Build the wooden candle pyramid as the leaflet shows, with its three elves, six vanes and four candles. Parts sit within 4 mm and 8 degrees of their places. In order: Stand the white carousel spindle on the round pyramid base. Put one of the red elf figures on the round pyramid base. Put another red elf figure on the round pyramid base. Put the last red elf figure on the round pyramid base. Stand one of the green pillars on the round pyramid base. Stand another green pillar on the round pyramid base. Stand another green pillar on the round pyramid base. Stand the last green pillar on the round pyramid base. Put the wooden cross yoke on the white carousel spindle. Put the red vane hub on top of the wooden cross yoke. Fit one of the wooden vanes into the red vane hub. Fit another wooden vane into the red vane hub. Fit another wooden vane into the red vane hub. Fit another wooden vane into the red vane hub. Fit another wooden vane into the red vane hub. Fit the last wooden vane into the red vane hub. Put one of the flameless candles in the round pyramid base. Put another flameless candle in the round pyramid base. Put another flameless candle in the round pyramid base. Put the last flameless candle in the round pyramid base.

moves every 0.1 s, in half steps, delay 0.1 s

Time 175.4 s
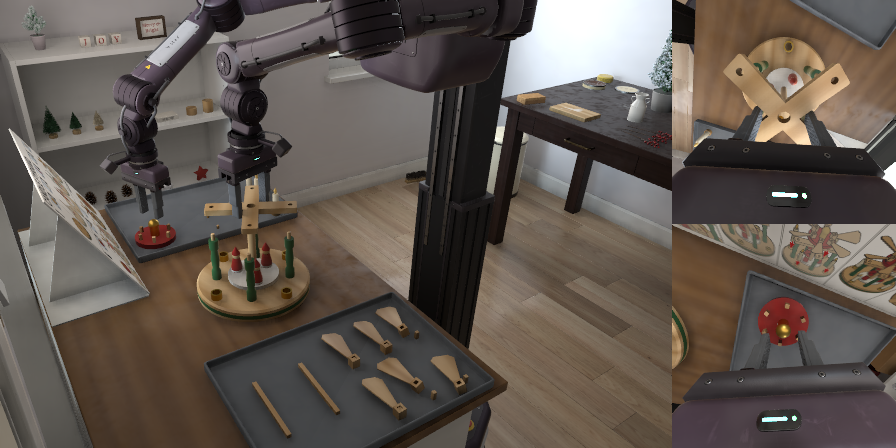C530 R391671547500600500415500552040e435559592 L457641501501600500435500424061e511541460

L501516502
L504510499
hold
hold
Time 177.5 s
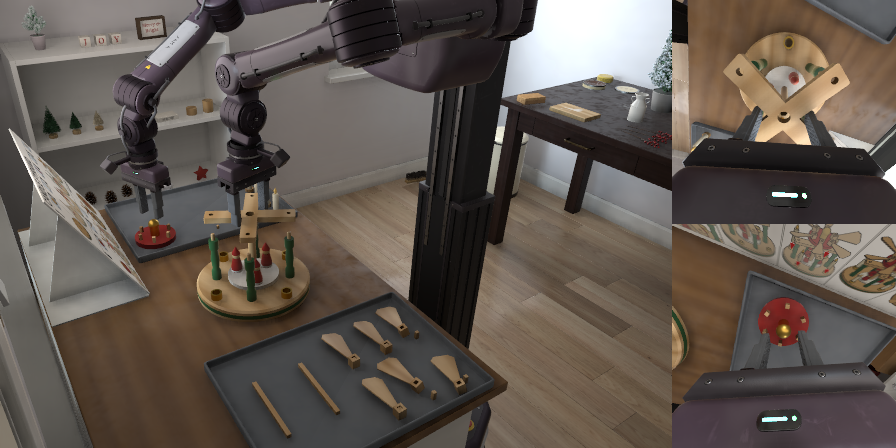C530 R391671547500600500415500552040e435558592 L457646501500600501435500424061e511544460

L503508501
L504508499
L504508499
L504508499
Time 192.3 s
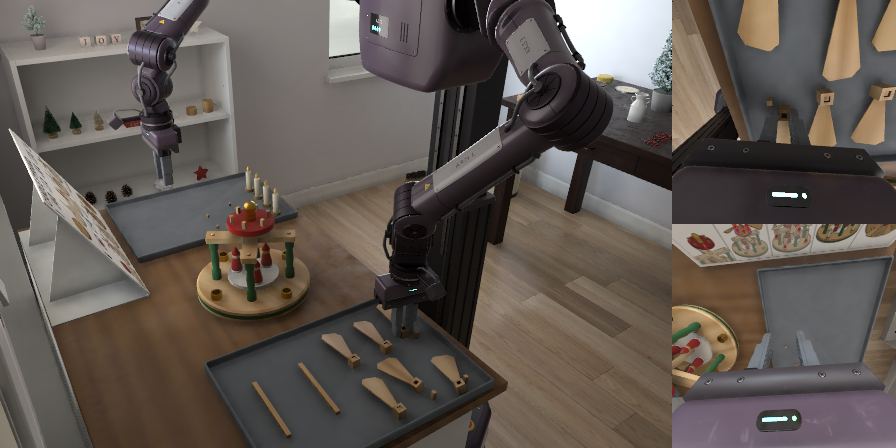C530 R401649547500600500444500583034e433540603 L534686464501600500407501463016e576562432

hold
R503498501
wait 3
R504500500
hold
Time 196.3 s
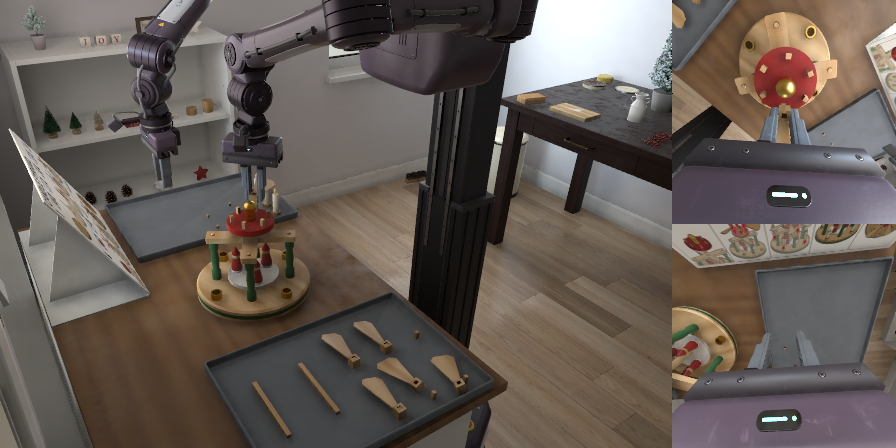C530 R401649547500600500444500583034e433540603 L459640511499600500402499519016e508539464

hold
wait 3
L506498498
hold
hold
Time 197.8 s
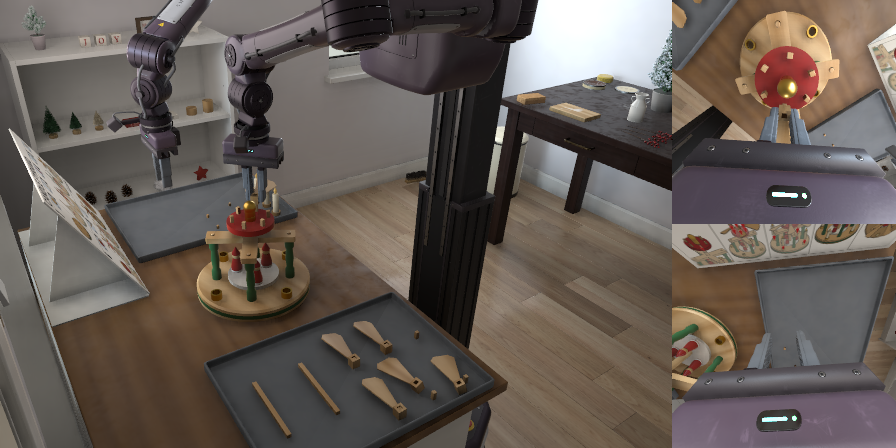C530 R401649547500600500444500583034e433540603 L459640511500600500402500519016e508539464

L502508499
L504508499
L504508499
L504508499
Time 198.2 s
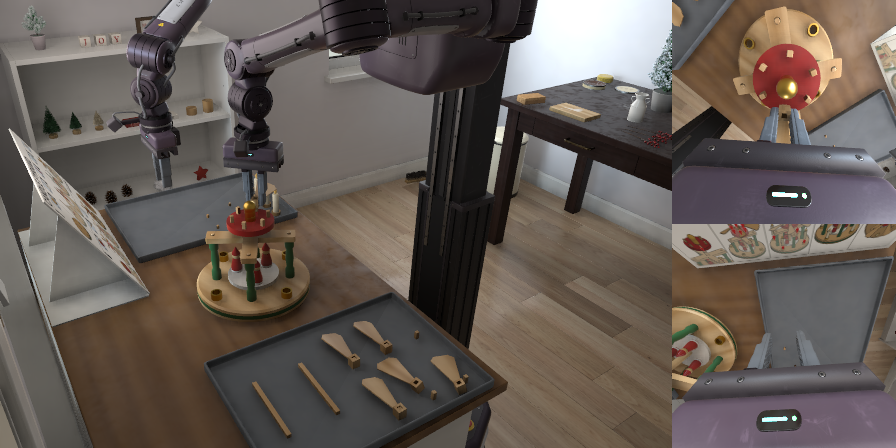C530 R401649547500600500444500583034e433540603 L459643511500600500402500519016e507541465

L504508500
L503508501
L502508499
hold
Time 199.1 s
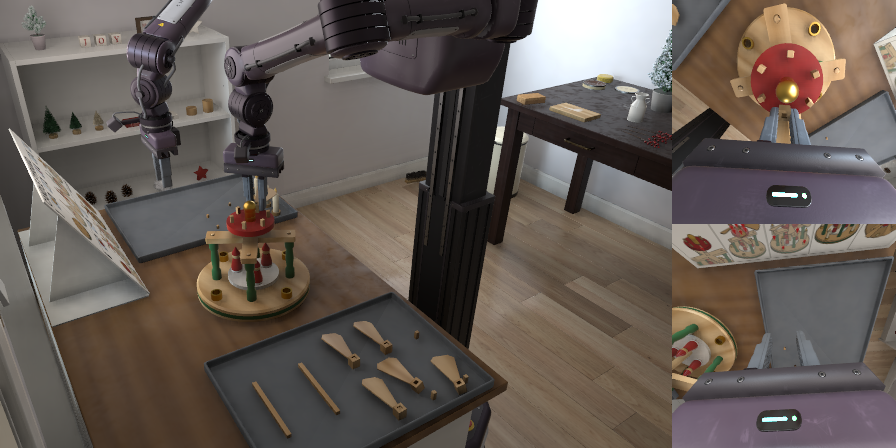C530 R401649547500600500444500583034e433540603 L459645511500600500402500518016e507542465

hold
L504500499
hold
hold
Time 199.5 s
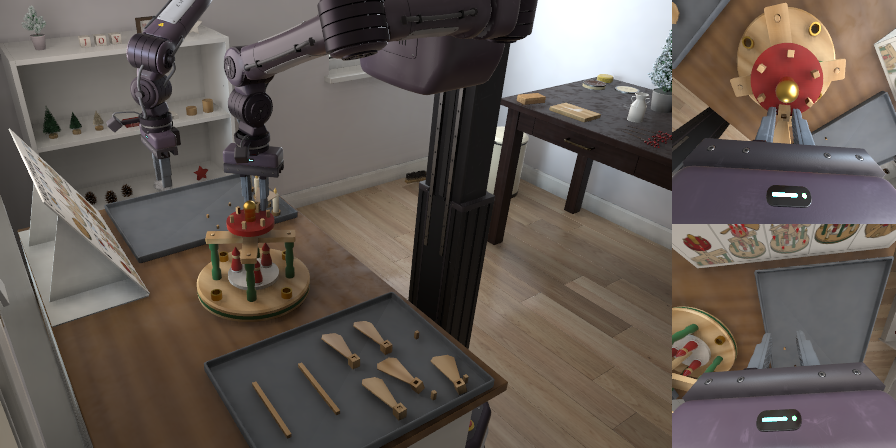C530 R401649547500600500444500583034e433540603 L459645511500600500402500518023e507543465

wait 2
L504472499
L505446496498500501506
L517436478500494500500
L534442459500488500500
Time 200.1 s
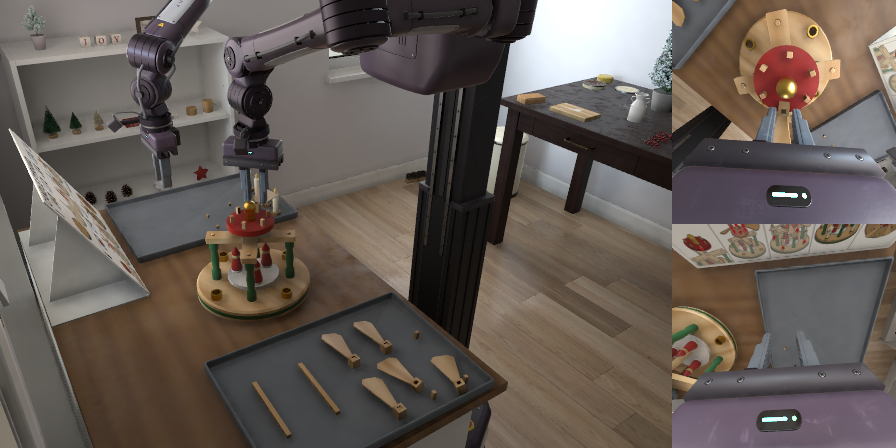C530 R401649547500600500444500583034e433540603 L460638511500600500401500517023e509537462

L549478437500482500500
L556520423500476500500e550506440
L559544420500474500500e555518441
L558550422500476500500e554524450
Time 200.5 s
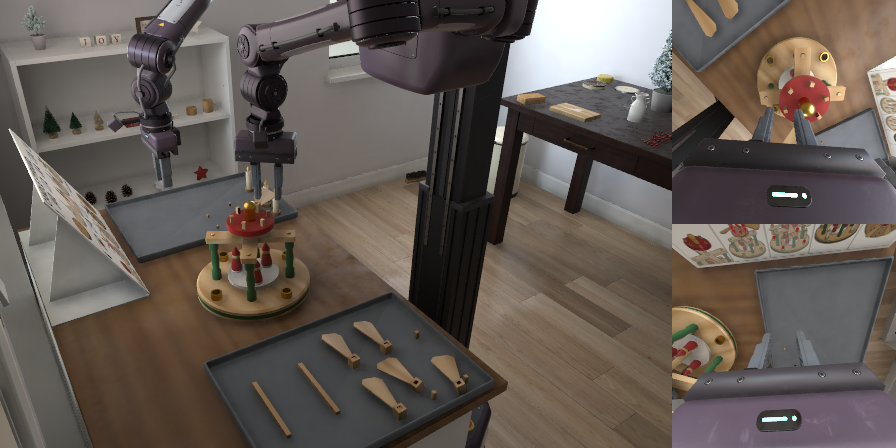C530 R402649547500600500444500583034e433540603 L470636496500600500400500502029e521537448

L557552425500478500500
L557550425500476500500
L559550424500476500500
L559550424500476500500
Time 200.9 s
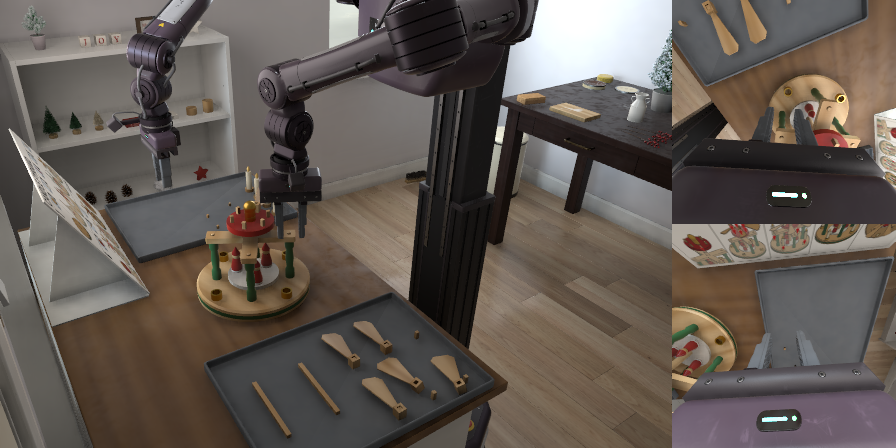C530 R401649547500600500444500583034e433541603 L483648479500600500401500483029e535543438

L558550422500476500500e561516470
L556550421500478500500
L555550426500478500500
L555550426498476501500
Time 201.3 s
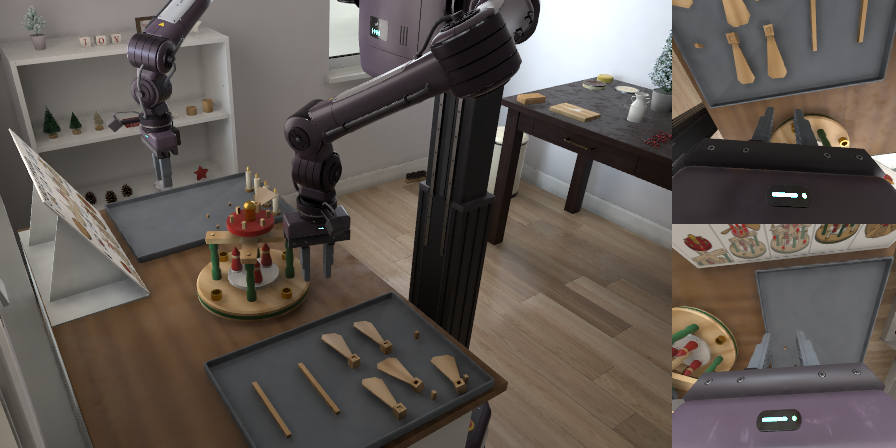C530 R401649547500600500444500583034e433541603 L495659462500600500406500466029e550547432

L554550428498476501500e562532487
L551548431500480500500
L545544442500484500500
L532538460500486500500
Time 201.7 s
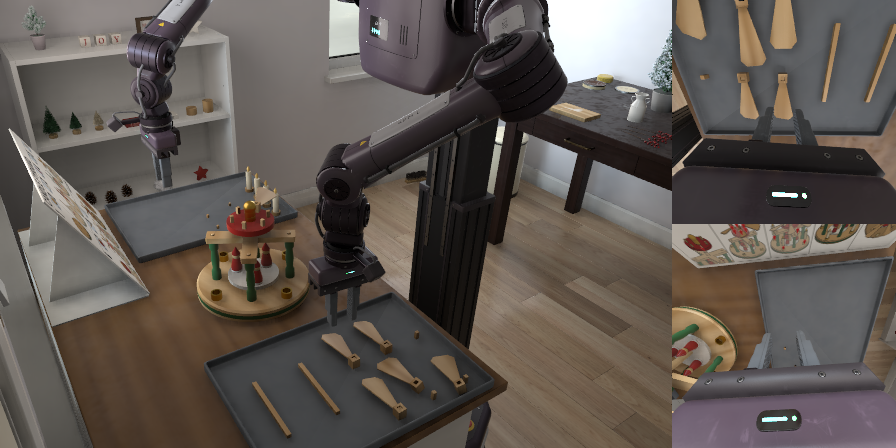C530 R402649547500600500444500583034e433540603 L507671446501600500413500451029e562553430

L517532478
L507524491498498501500
L504512499
L501502502
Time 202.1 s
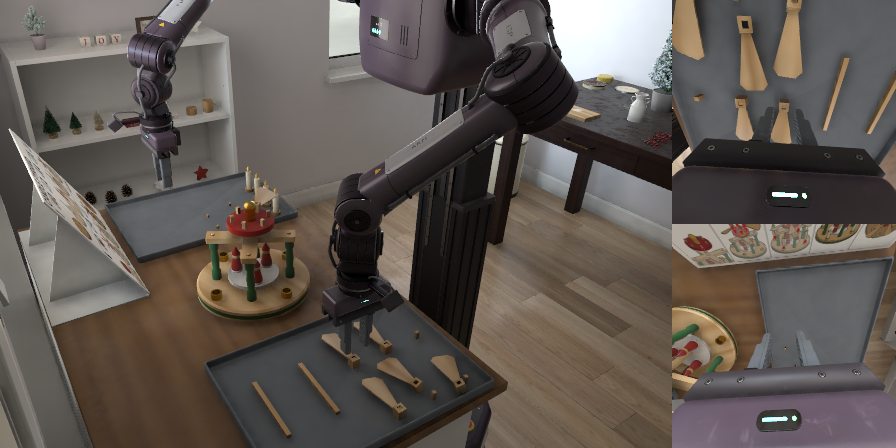C530 R401649547500600500444500583034e433540603 L510677442501600500416500446029e562555431

hold
hold
hold
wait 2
L499498503
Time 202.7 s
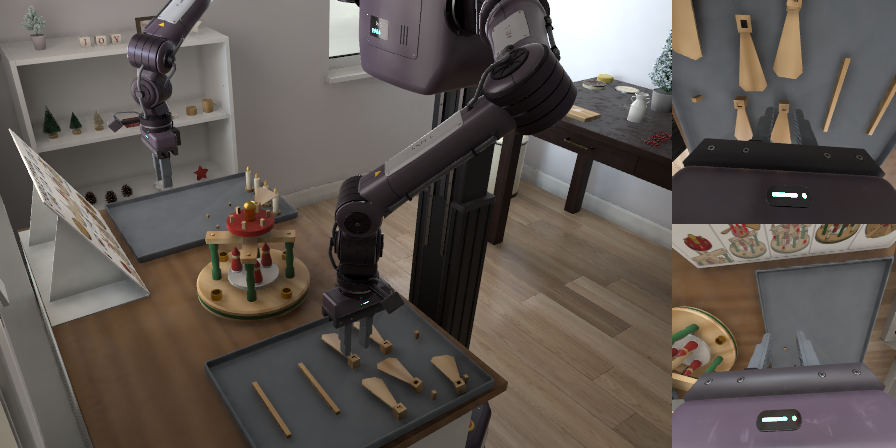C530 R402649547500600500444500583034e433540603 L510678442500600499416500446029e562555431

hold
hold
hold
L501516504501500502500
L501530504
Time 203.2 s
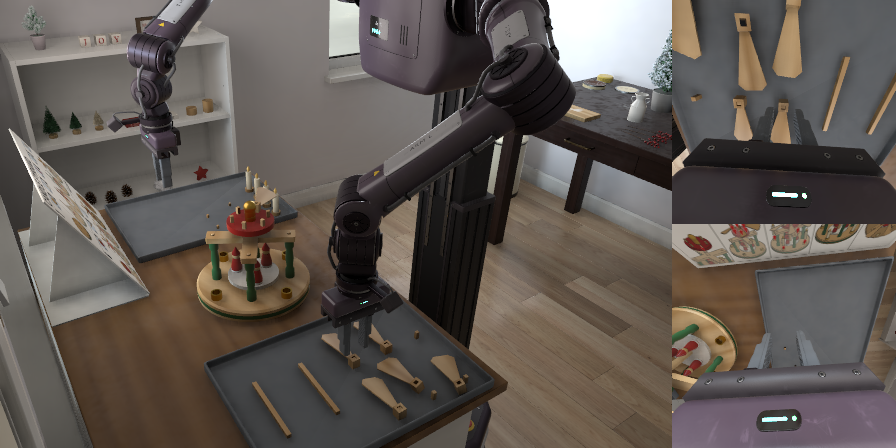C530 R402649547500600500444500583034e433540603 L510677442500600499416500446029e562555431

L501534504
L501530502
L501524502
L503516501
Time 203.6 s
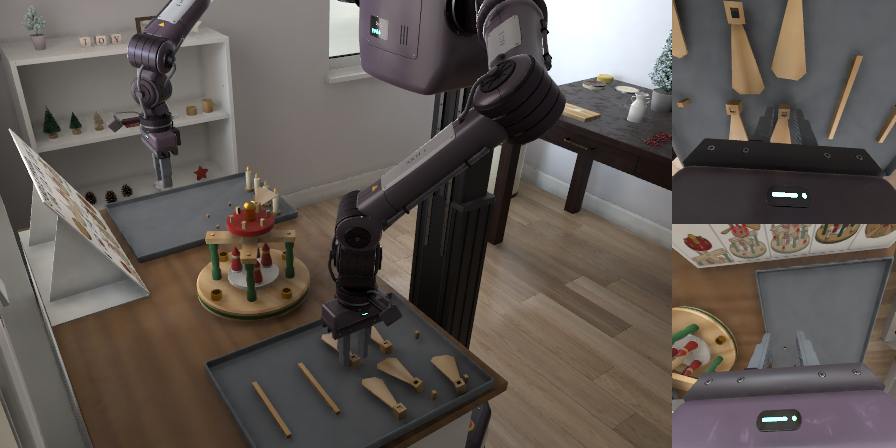C530 R401649547500600500444500583034e433540603 L509685443500600500416500446029e559561432

L503506501
hold
hold
L503498501500500500471
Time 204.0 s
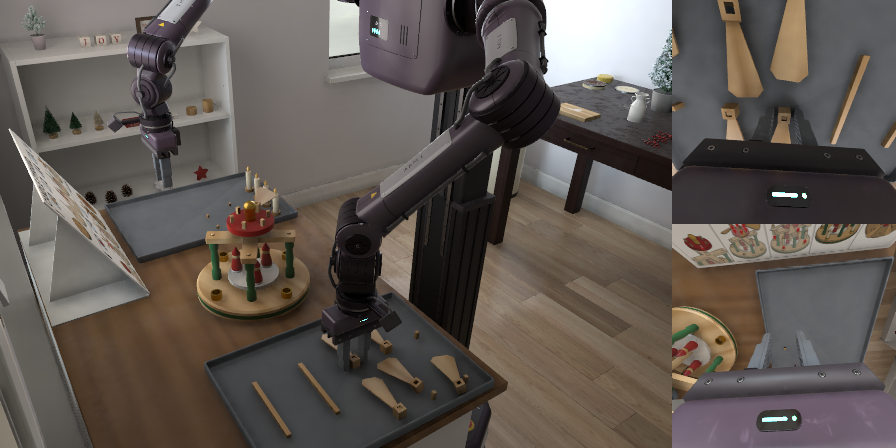C530 R402649547500600500444500583034e433540603 L510687443500600500416500446029e559561433

hold
hold
hold
hold
hold
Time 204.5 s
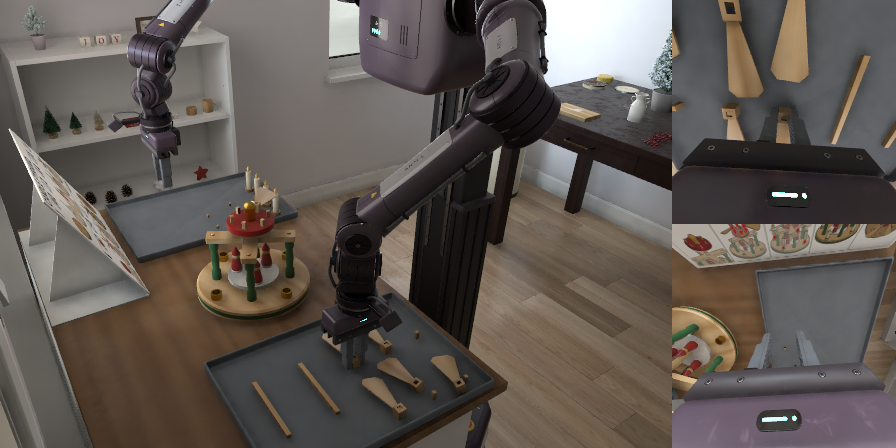C530 R402649547500600500444500583034e433540603 L510687443500600500416500446016e559561433

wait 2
L500478500
L498454501500498500500e508476493
L491440504500494500500e505466492
L477436507500490500500
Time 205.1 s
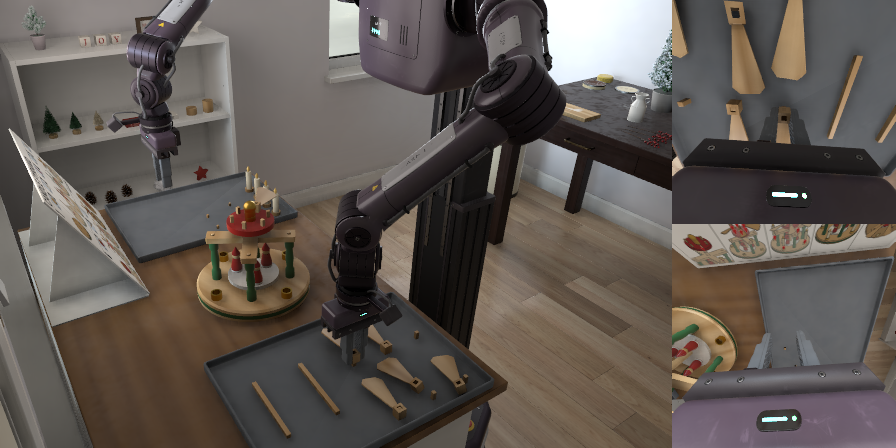C530 R402649547500600500444500583034e433540603 L509680443500600500416499445016e561556431

L449440513502480499500
L424448518502468499500
L410454521500462500500
L407458520500462500500
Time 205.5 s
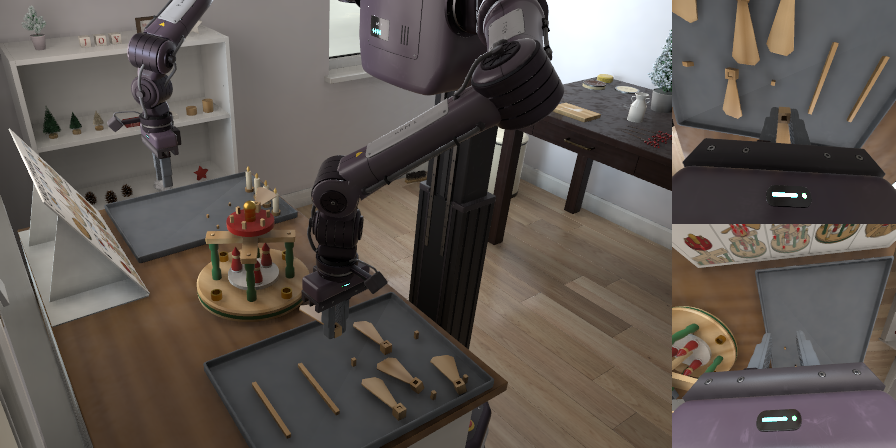C530 R402649547499600500444500583034e433540603 L498669445499600501426500433016e556554431

L413460524500464500500
L417460529500464500500e423494529
L424458535500462500500e427494532
L429458540500462500500
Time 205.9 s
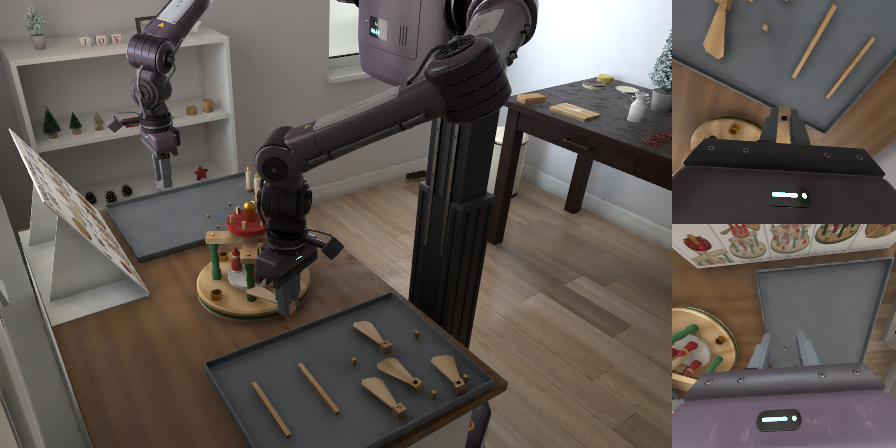C530 R401649547500600500444500583034e433541603 L478661450500600501448500415016e541554436

L437460549500462500500
L445460557498462501500
L452460565498462501500
L459460573501462502500
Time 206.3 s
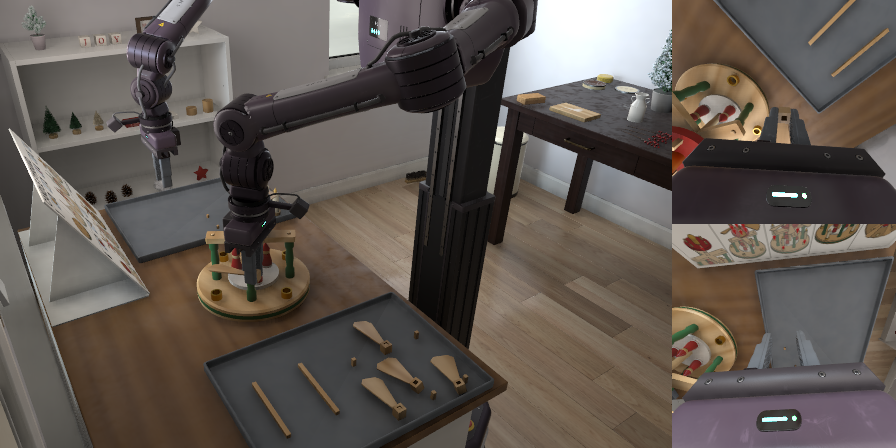C530 R401649547500600500444500583034e433540603 L461650462499600500479500402016e527553445

L467460581501464502500e452486537
L472460585500464500500e446468544
L476460588502462499500e444458549
L479464585502464499500e451450553
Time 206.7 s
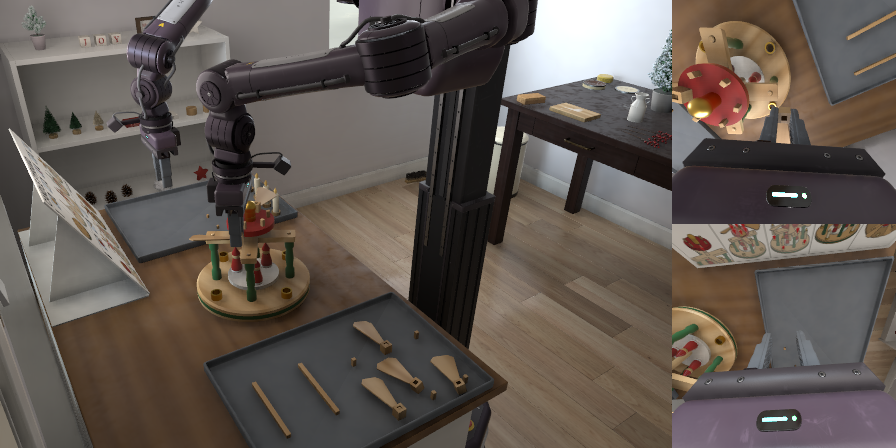C530 R401649547500600500444500583034e433541603 L454643478499600499504500400016e519550451

Re496500491 L483472573500468500500e459464550
L486480559501474502500e470488539
L492494541501482502500e478508527
L495506527500488500500e482512526
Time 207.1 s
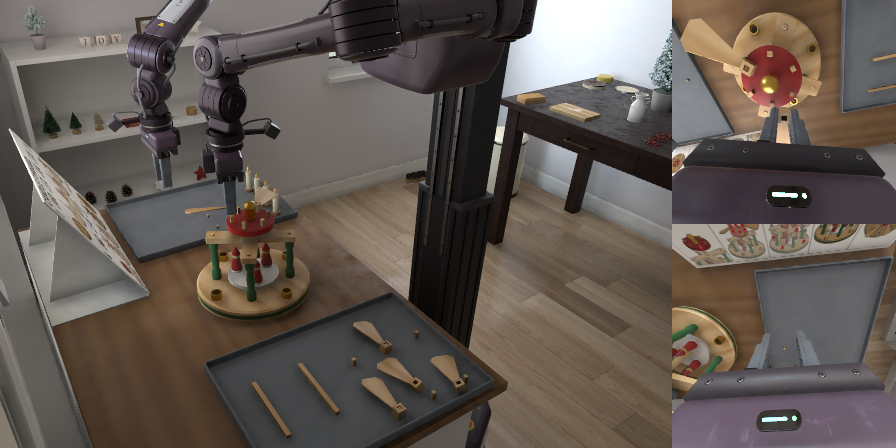C530 R401649547500600500444500583034e433540603 L448636496499600500530500405016e509543461

L501516513500494500500e487514518
L501516504
L504512500
hold
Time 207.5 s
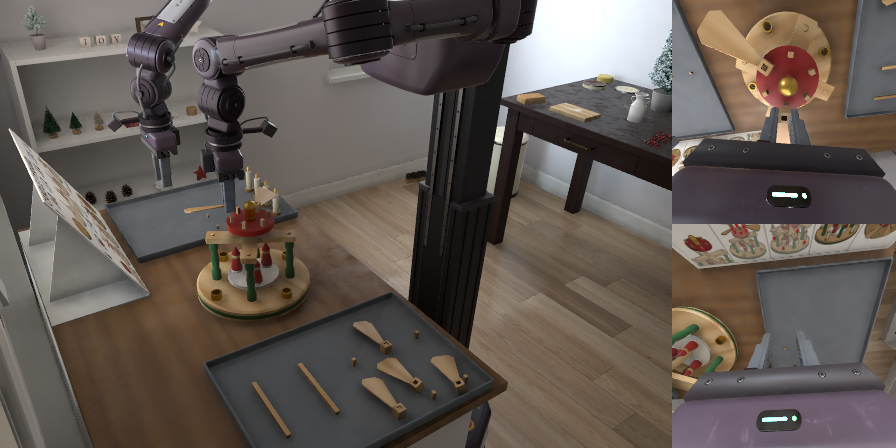C530 R401649547500600500444500583034e433540603 L448640498499600500534500406016e508545463

hold
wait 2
L504498499
L506498498
hold
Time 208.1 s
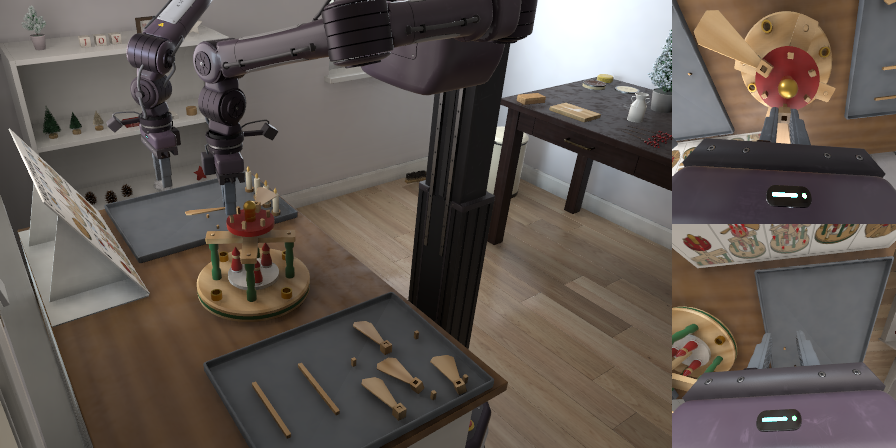C530 R401649547500600500444500583034e433540603 L448640498499600500533500406016e508545463

L504498499
hold
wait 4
L504502499500498500500
L504506499499498503500
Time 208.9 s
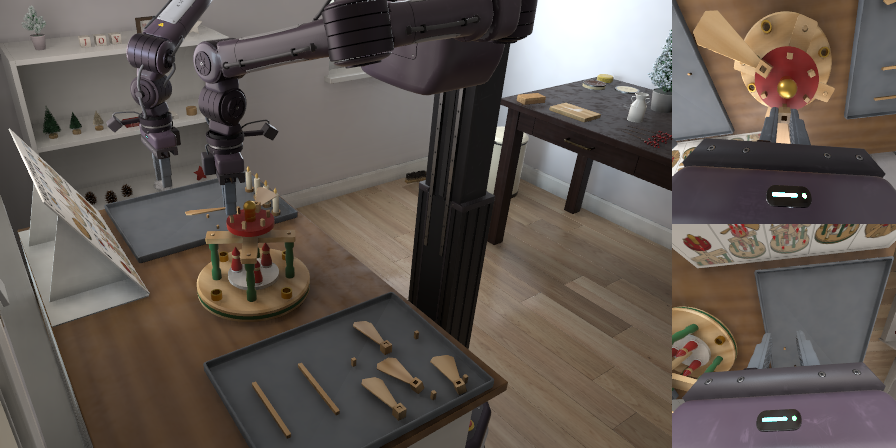C530 R401649547500600500444500583034e433540603 L448640498499600500534500406016e508545463

L504508499499498503500
L504508499
L504508499
L504510500
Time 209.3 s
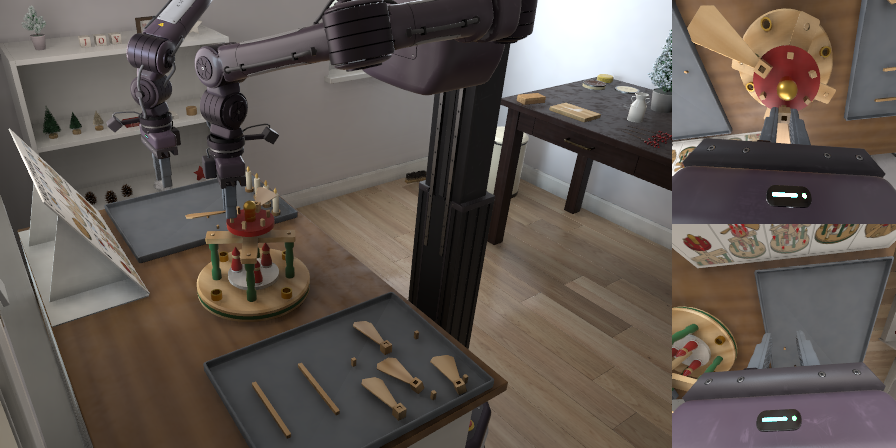C530 R401649547500600500444500583034e433540603 L448642498498600499535500406016e509546463

L504510500
L504508499
L504508499
L504508499
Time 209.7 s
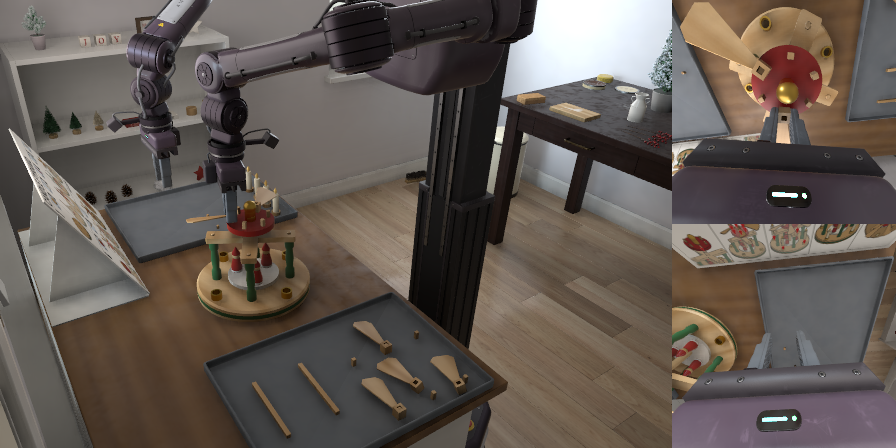C530 R401649547500600500444500583034e433540603 L448645498498600499535500406016e508547463

L503506501
L503502501
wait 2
L504498499500500500510
L504498499500500500507
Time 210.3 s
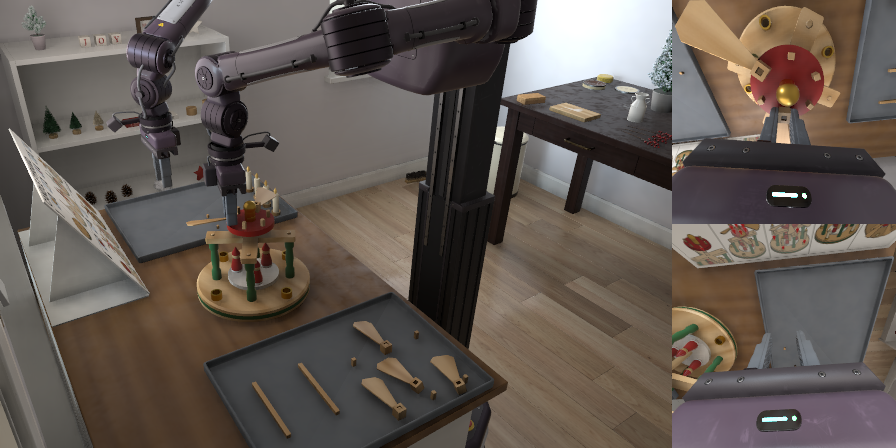C530 R401649547500600500444500583034e433540603 L448646498498600499535500406016e508548464

hold
hold
hold
hold
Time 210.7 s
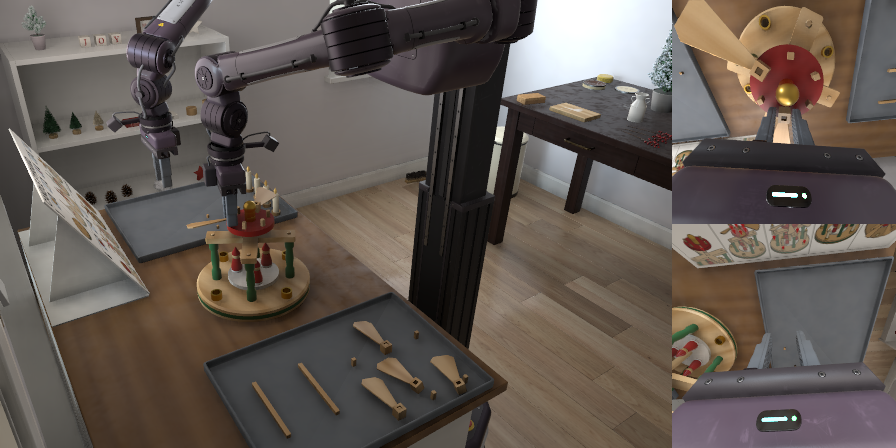C530 R401649547500600500444500583034e433540603 L448646498498600499535500406023e508548464

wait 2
L504476500
L506452500
L519436488500508500500e510454481
L535436480500516500506e521438471
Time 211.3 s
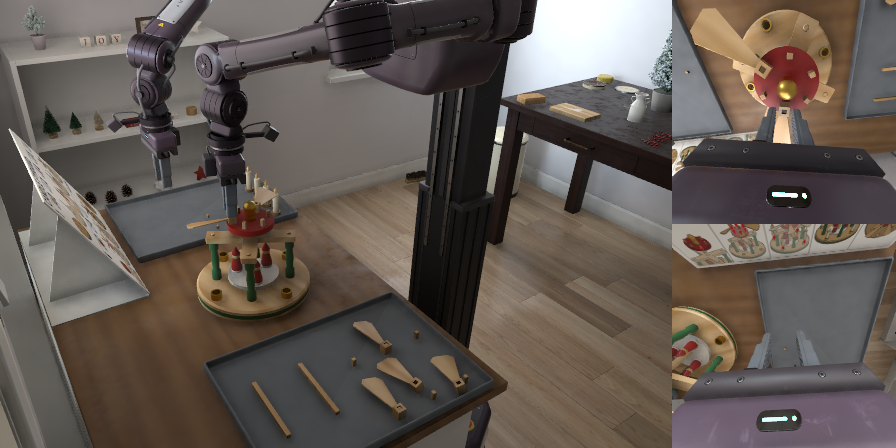C530 R401649547500600500444500583034e433540603 L449637497498600499532500405023e510542461

L553466469500524500500e532454460
L566502460500532500500
L571524456499534498500
L571538456499534498500
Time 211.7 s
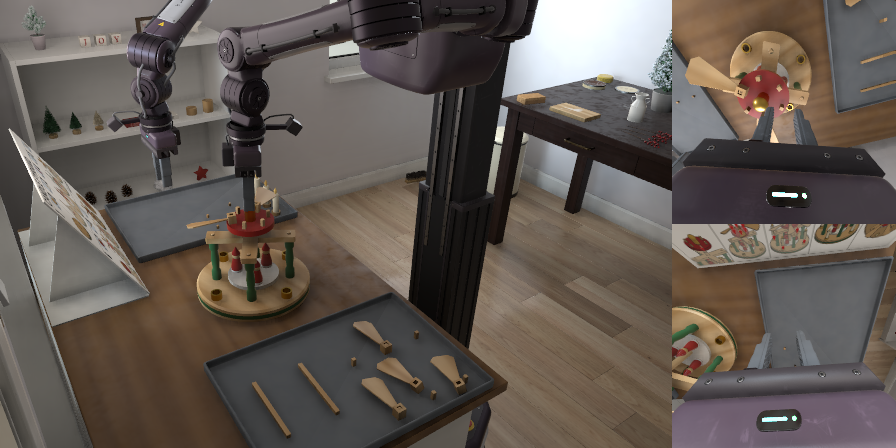C530 R402649547500600500444500583034e433540603 L462635489498600499510499401029e519536450

L570542459502534499500
L571540460502536499500e544504464
L570540459500536500500
L570540459500534500500
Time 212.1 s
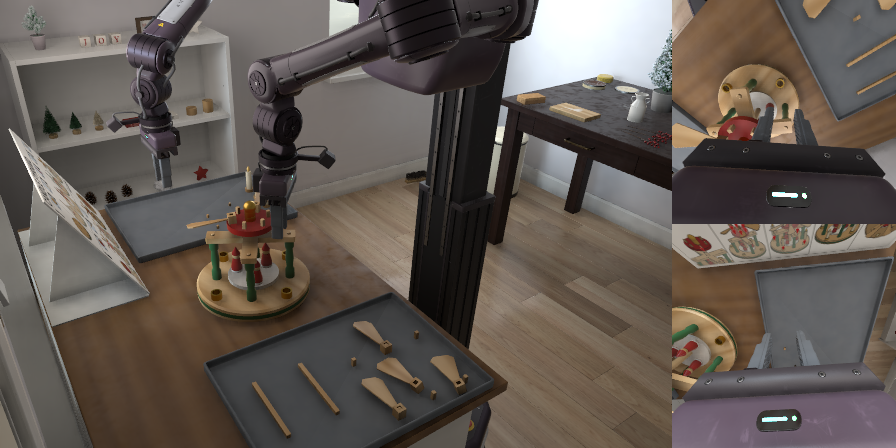C530 R401649547500600500444500583034e433540603 L477645480498600500483500401029e530538442

L574540457499534498500
L571540456500534500500
L569542457500534500500e563530468
Re499504492 L570542459500536500500e570542471
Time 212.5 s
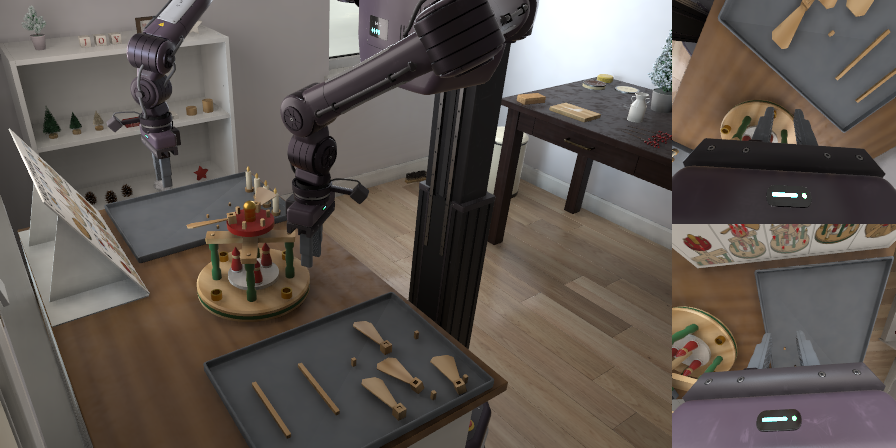C530 R401649547500600500444500583034e433540603 L493654471499600500458500409029e543542435

L572540458500536500500e569534478
L572540458498534501500e572530481
L570540459498534501500e572534488
L568540459499534498500e569530491
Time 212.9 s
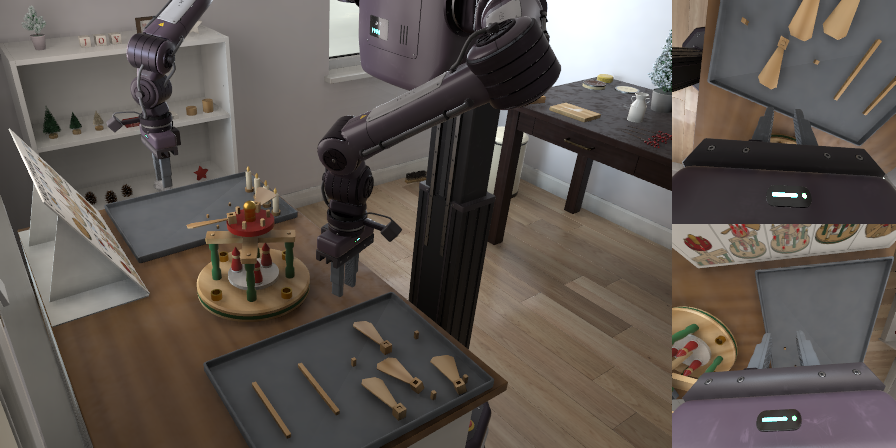C530 R401649547500600500444500583034e433541603 L507662463499600500438500422029e556547431

L566540460500534500500e561520496
L559540465500532500500e553518499
L551538470498526501500e539518502
L538534477498518501500e527516503
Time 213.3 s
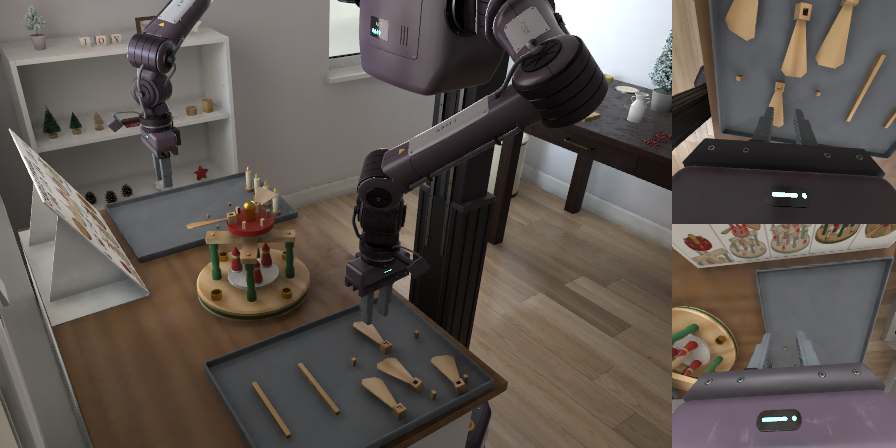C530 R402649547500600500444500583034e433541603 L522673454500600500419500441029e573553430

L523528487500510500500e512518504
L509522496500504500500e501518504
L503512501
hold
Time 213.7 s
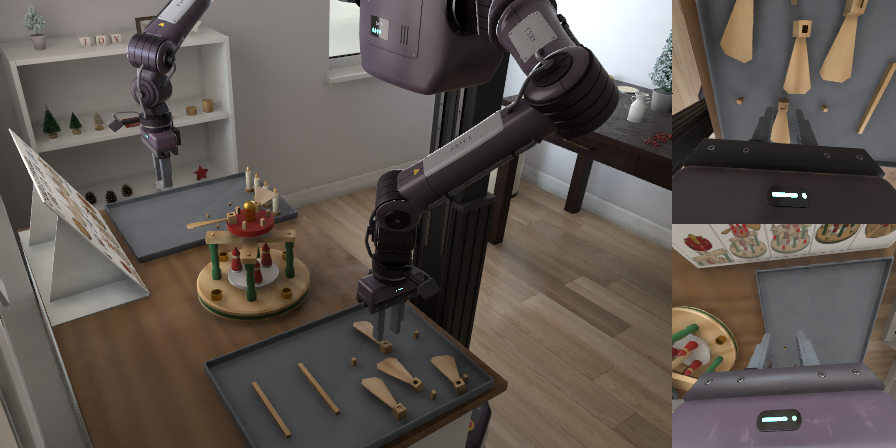C530 R402649547500600500444500583034e433541603 L525678452500600500416500445029e575556431

hold
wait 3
L499498503
hold
hold
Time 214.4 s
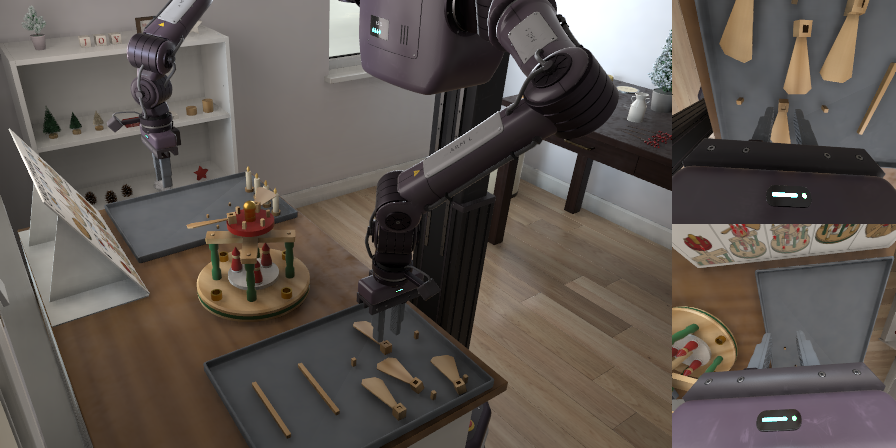C530 R402649547500600500444500583034e433541603 L524678452500600500416500445029e575556431

hold
L501514504500502500500
L503530503499504498500
L503534503
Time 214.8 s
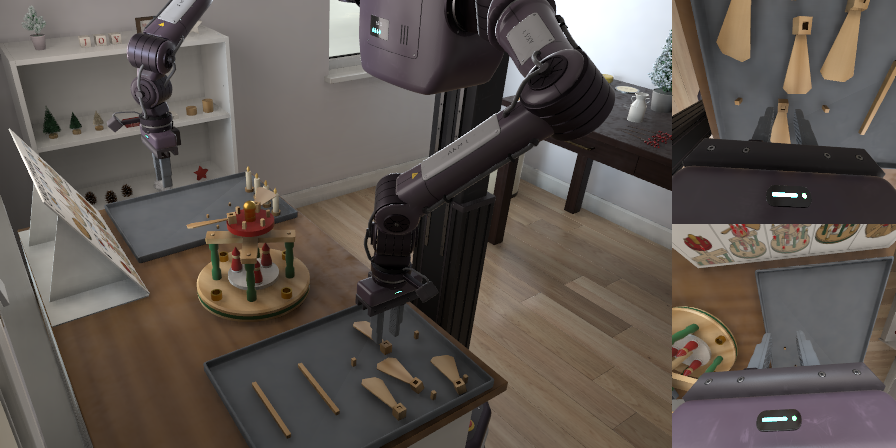C530 R402649547500600500444500583034e433541603 L524680452500600500416500446029e574557431

L501530502
L503524501
L503514501
L503506503
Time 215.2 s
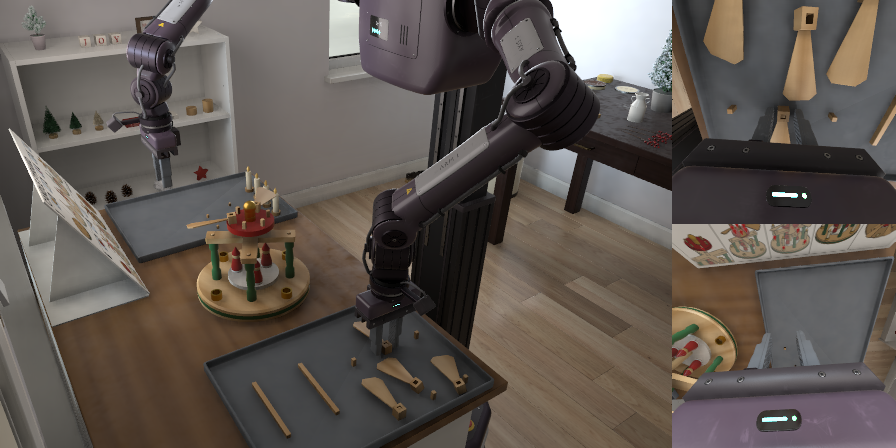C530 R401649547500600500444500583034e433541603 L524686452501600500415500447029e571561431

hold
hold
L500498500500500500471
hold
hold
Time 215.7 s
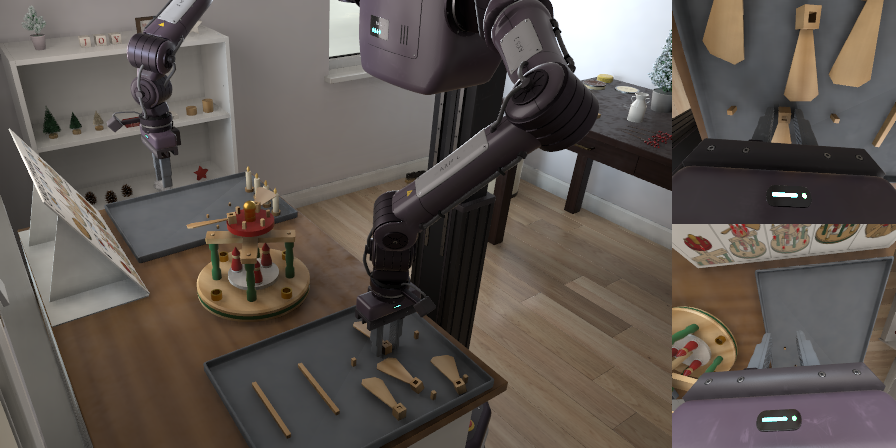C530 R402649547500600500444500583034e433541603 L524687452501600500415501447029e571561432

hold
hold
hold
hold
hold
